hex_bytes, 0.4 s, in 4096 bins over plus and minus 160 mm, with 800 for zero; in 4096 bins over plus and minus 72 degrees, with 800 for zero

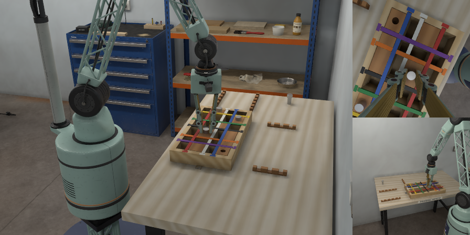R 94 763 1477, -1 100 0, -100 -1 8, 25. Base. Camera 1682, -2 44 90, 100 4 0

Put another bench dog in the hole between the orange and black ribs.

80080380C800800800CB5800800800
